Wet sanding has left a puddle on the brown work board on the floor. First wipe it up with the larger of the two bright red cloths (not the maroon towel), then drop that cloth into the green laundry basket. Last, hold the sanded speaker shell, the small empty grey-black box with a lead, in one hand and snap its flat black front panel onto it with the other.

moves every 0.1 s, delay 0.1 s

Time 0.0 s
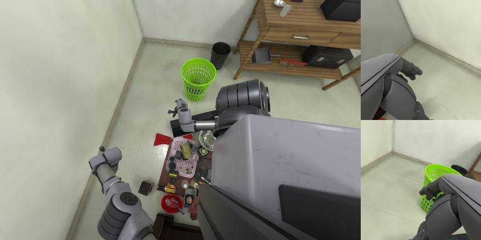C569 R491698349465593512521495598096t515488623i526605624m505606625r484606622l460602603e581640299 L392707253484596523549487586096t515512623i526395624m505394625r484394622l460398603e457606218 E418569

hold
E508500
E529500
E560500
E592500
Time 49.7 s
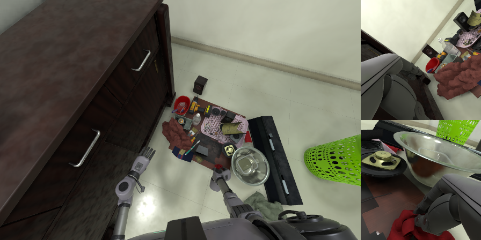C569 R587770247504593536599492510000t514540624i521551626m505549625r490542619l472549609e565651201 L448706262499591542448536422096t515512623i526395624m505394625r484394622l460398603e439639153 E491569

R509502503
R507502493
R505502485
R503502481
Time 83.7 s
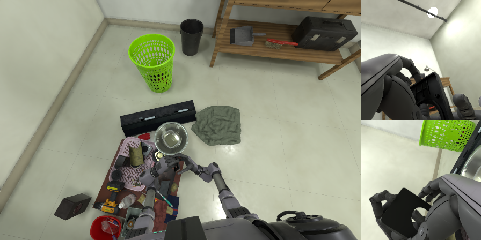C569 R495702253408465480474513596084t515497625i525594625m505597625r485597622l462596606e560651197 L497695257589530534483591463023t516479608i523428609m505455562r488457555l472460550e459650180 E491569

Rt500504500i499493501m500495501r500495500l501497501
Rt500505500i500498500m500495500r500495500l501496502
Ri500499500m500495500r500495500l501495501
Rt500501500m500495500r500495500l501496501
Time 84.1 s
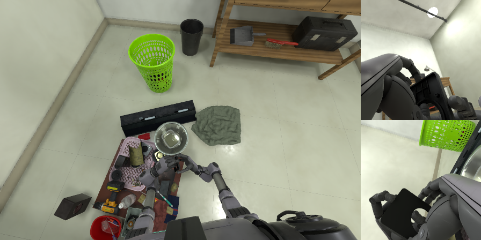C569 R495702253408465480474513596076t515501624i525592625m505591625r485591622l463589609e560651197 L497695257589530534483591463023t516479608i523428609m505455562r488457555l472460550e459650180 E491569

Rt500507501i500495501m500498500r501494500l501497500
Rt501524500i499486501m500495500r500497500 Lt500490498
Rt502541495i498479499m500491499r500496500
Rt502544493i498477498m500489499r500495500
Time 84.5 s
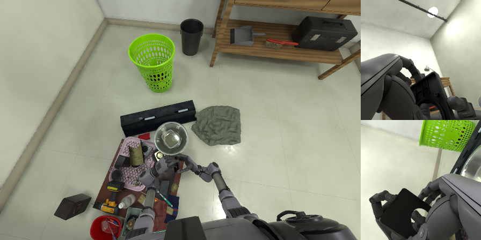C569 R495702253408465480474513596072t515503625i524590626m505590625r485590622l464585609e560651197 L497695257589530534483591463023t516479608i523428609m505455562r488457555l472460550e459650180 E491569

Ri498476498m500488499
hold
Rm500487498l500499500
hold
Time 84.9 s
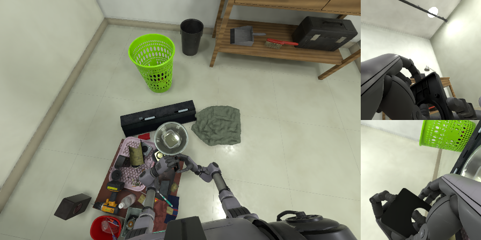C569 R495702253408465480474513596072t514504625i524590625m505591625r485590622l464585609e560651197 L497695257589530534483591463023t515479608i523428609m505455562r488457555l472460550e459650180 E491569

hold
Lt501495499i500505499
Lt500500499i500501500
Lt500501500i500499500
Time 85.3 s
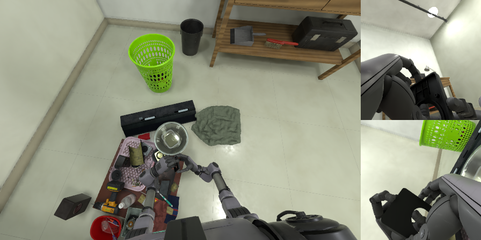C569 R495702253408465480474513596071t514504625i524590625m505590625r485590622l464584609e560651197 L497695257589530534483591463024t515480608i523427610m505455562r488457555l472460550e459650180 E491569

hold
Lt500501500i500499500
Lt500501500i500499500
Rt504542493 Lt500505501i501495501m500500501r500500501
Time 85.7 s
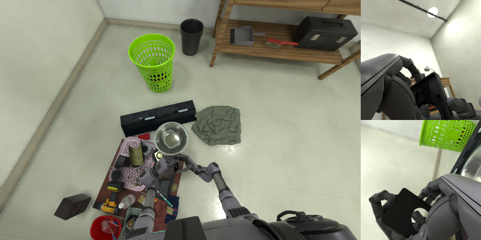C569 R495702253408465480474513596071t514504625i524590625m505590625r485590622l464584609e560651197 L497695257589530534483591463026t515481608i523425610m505455562r488457555l472460550e459650180 E491569

Lt500509506i501492506m500501505r500502505l500501504
Lt500508507i501492507m500501506r500502507l501502506
Li500495506m500500506r500502508l501502506
Lt500502503m500500506l500501505
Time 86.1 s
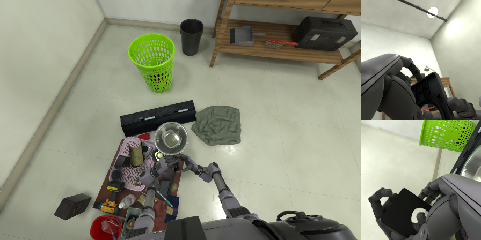C569 R495702253408465480474513596071t515504625i524590625m505590625r485590622l464584609e560651197 L497695257589530534483591463039t515490615i524416617m505456568r489460562l473462556e459650180 E491569

Li500500501m500500505r500500503
Lm500501504r500500502l500500502
hold
L498500500
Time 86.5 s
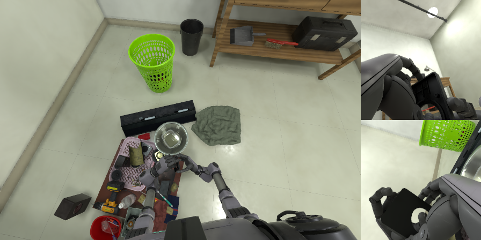C569 R495702253408465480474513596071t515504625i524590625m505590625r485590622l464584609e560651197 L497695257589530534483591463039t515491617i524416618m505457574r489460566l473462559e459650180 E491569

L494498499
L485495497
L473492494
L468490493
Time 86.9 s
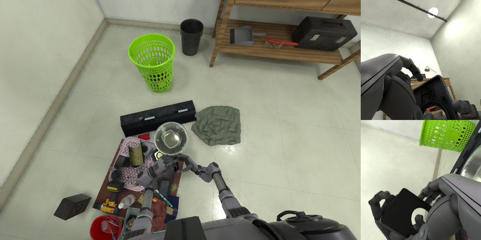C569 R495702253408465480474513596071t515504625i524590625m505590625r485590622l464584609e560651197 L491693256589530534483591463039t515491617i524416618m505457574r489460566l473462559e455650177 E491569

Rt505542493m500488499 L473491494
L483494496
hold
L501500501500500500500
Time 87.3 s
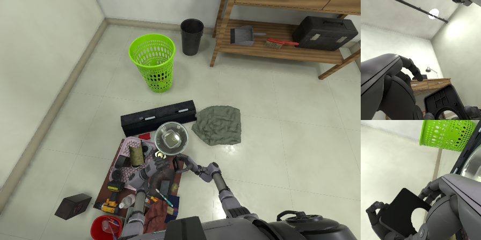C569 R495702253408465480474513596072t516504625i524590625m505590625r485590622l464584609e561651197 L482690254589531534483591463039t515491617i524416618m505457574r489460566l473462559e451649174 E491569

L502500501
L500500500
Lt500501500i500498500m500500501
Lt500511504i501485500m500498511r500500506l500501502
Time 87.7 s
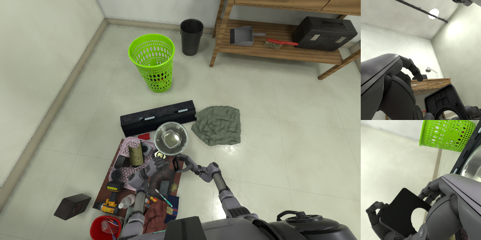C569 R495702253408465480474513596072t516504625i524590625m505590625r485590622l464584609e560651197 L483690254589531534482591463039t515491617i524416618m505457574r489460566l473462559e451649174 E491569

Lt499528504i503470496m500473534r500491528l501502515
Lt500540494i503466492m500432537r497453547l496478541
Lt500535485i503468487m500415517r493415531l487435538
Lt501521486i502479489r493424510l482414506
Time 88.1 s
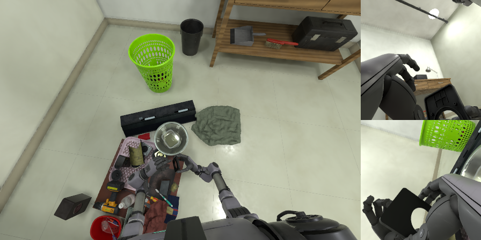C569 R495702253408465480474513596072t516504625i524590625m505590625r485590622l464584609e560651197 L483690254589531534482591463096t515524617i528379611m505397616r486418615l469442601e450649174 E491569

Rt502542493r500494500 Lr496456491l486434481
Lt499518489m500491496r498484492
Li500499500r499490494
hold
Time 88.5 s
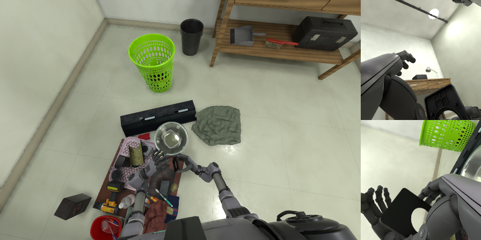C569 R495702253408465480474513596072t516504625i524590625m505590625r485590622l464584609e560651197 L483690254589531534482591463096t516536609i529368604m505367606r481370604l455376583e451649174 E491569

Ll500499499
hold
L498502498499499501500t499499501i499504504m500505504r500504504l500502503
L495505495497498501500t500495503i499508507m500508507r501508507l501505507
